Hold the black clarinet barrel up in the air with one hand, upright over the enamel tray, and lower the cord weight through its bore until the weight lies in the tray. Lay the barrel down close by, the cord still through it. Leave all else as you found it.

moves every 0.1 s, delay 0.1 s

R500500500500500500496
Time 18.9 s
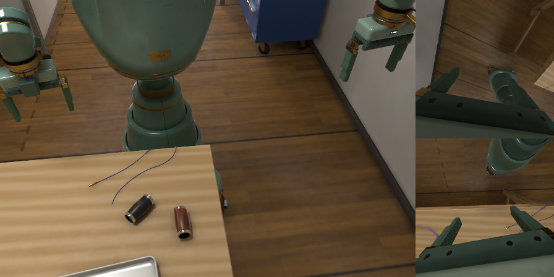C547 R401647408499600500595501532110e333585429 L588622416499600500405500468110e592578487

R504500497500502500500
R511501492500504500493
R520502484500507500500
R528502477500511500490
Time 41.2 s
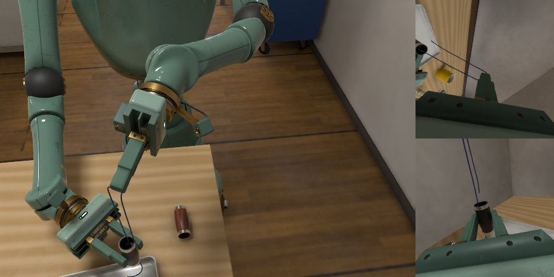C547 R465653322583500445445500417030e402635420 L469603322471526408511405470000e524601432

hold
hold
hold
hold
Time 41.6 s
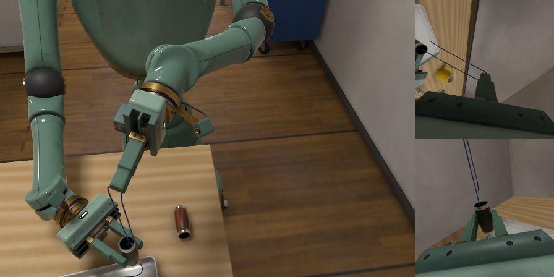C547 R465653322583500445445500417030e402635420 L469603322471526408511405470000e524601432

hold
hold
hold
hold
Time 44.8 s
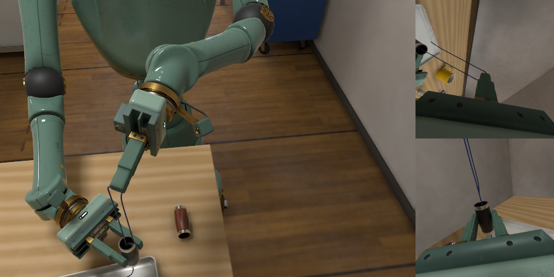C547 R465653322583500445445500417030e402635420 L469603322471526408511405470000e524601432

hold
hold
hold
hold
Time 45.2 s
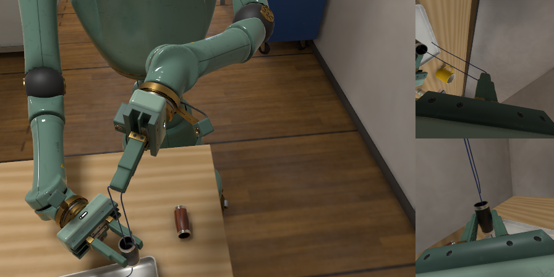C547 R465653322583500445445500417030e402635420 L469603322471526408511405470000e524601432

hold
hold
hold
hold
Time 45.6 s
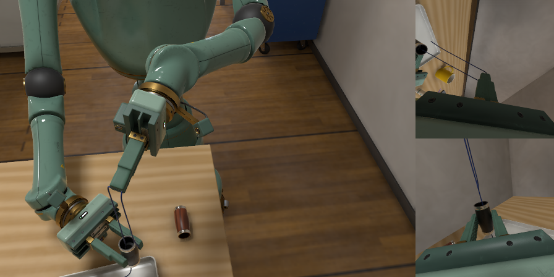C547 R465653322583500445445500417030e402635420 L469603322471526408511405470000e524601432

hold
hold
hold
hold
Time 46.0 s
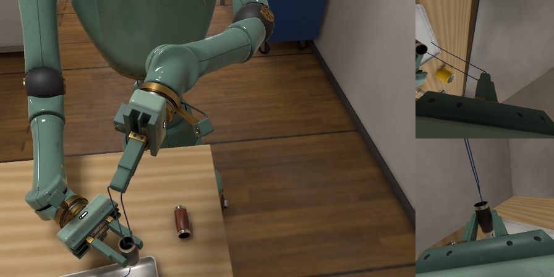C547 R465653322583500445445500417030e402635420 L469603322471526408511405470000e524601432

hold
hold
hold
hold
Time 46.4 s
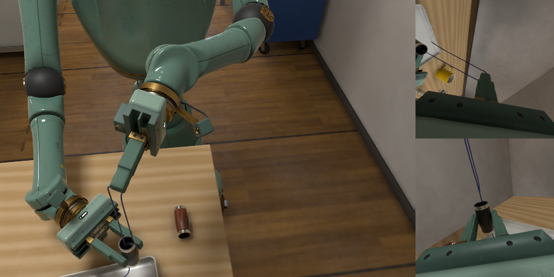C547 R465653322583500445445500417030e402635420 L469603322471526408511405470000e524601432

hold
hold
hold
L500500501
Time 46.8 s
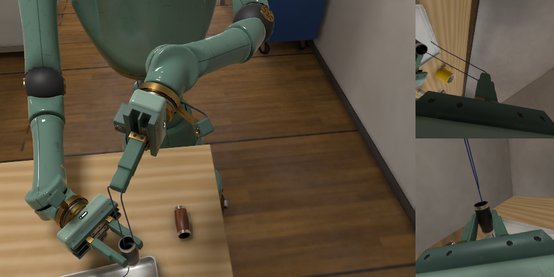C547 R465653322583500445445500417030e402635420 L469603322471526408511405470000e524601432

L501506507502500499500e506502502
L503515515505500498500e511507504
L505524523508500498500e514514508
L505532530510500497500
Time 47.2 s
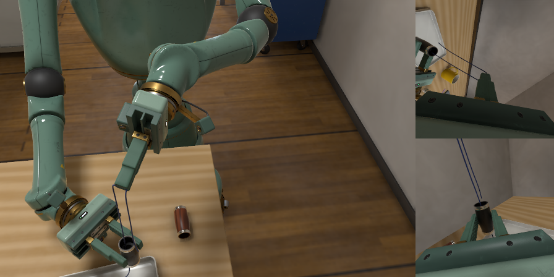C547 R465653322584500445445500416030e402635420 L470609328471533410509407463000e528604434

L506536535511500496500e510528517
L507537536512500496500e508528518
L507535535512500496500e509522516
L506533532511500496500e509517514
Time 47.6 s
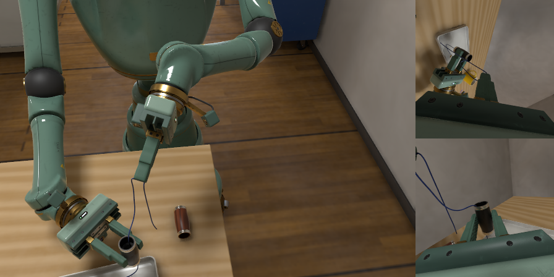C547 R465653322584500445445500416030e402635420 L473625343474549417504414448000e532615441

L505526524509500497500e507512510
L502517516506500498526e504507506
L501508508
L500502503
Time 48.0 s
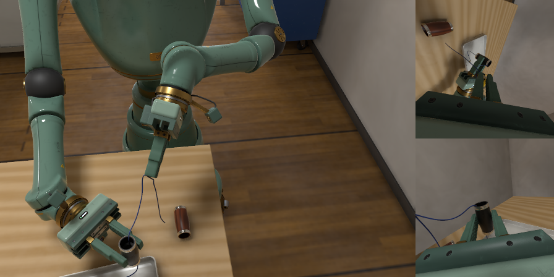C547 R465653322584500445445500416030e402635420 L474633351475557422502419441026e535619445

L500500501501500500500
R500499500 L500498502
L502492508e500506505
R500499501500500501500 L505486516e500511510
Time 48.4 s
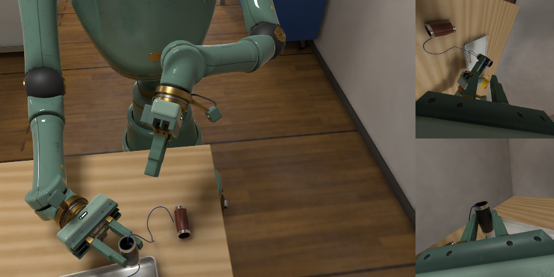C547 R465653322584500445445500416030e402635420 L475631352475558422502420440026e535620446

R500499502499500505500 L508479525e504512512
R499500502497500510500 L510475530e501515514
R498501502496499517500 L509478526e499512512
R497501503496498523500 L506484518
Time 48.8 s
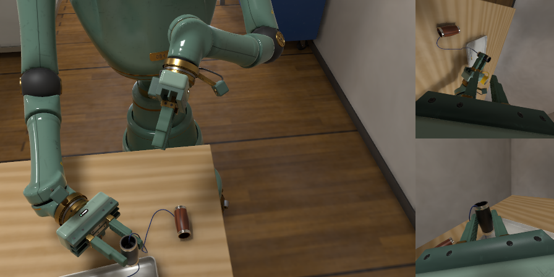C547 R465653322583511445446488416030e397635420 L478622363475557422502420440026e535626451

R496501505495496526500 L503492509
R495502507495494526500
R494503508495493526500
R493503509496492527500
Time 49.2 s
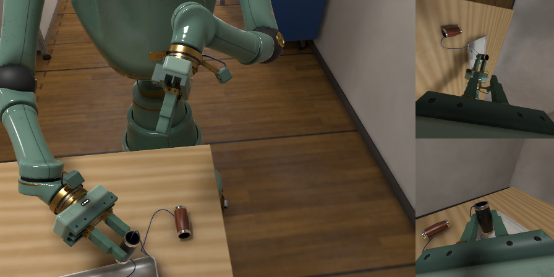C547 R463654325577539450463464415030e384628415 L479620365475558422502420440026e536626452

R492503510497491527500
R491503510497490526500
R491504510498488525500
R491505511499487525500
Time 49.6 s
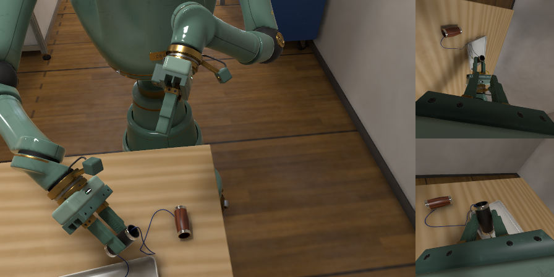C547 R459656329564564458493450413030e380621409 L479620365475558422502420440026e535626452

R491505512500486525500
R490506512500485524500
R490507512501484523500
R491509511503483523500
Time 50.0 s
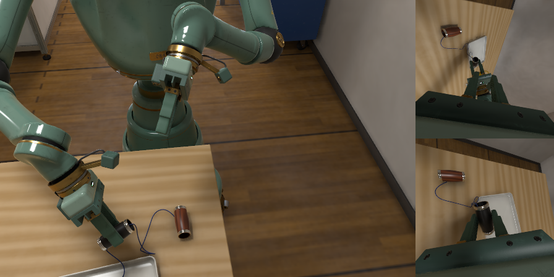C547 R455659334545584470530454416030e382615403 L479620365475558422502420440026e535626451

R492510511504482522500
R492511511505481521500
R492512510506481520500
R494514508507482519500
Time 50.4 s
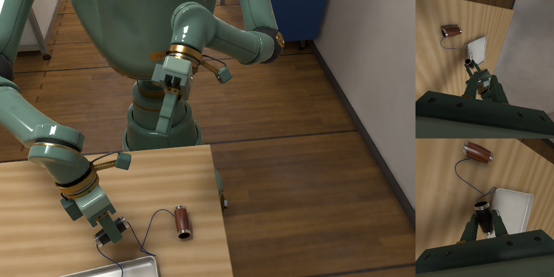C547 R451664338522597486564475427030e390610398 L479620365475558422502420440026e535626451

R495515507507483517500
R496515506507485515500
R497517504505489511500
R499518502503493506500
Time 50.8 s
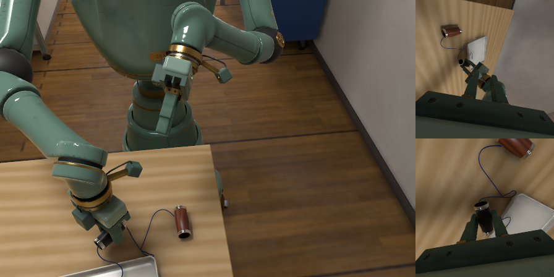C547 R449671341502600499582498442030e402607396 L479620365475558422502420440026e535626451

R499515501
R499511501500499501500
R500506501
hold
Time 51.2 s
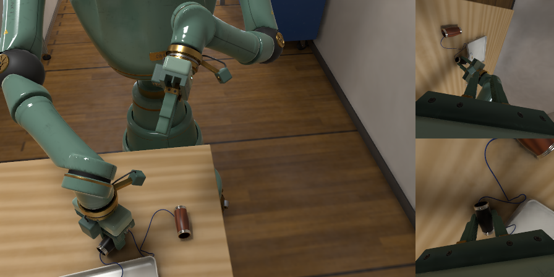C547 R449676341500600500584500445030e406608397 L479620365475558422502420440026e535626451

hold
hold
R500499500500500500510
R500499500500500500507
hold
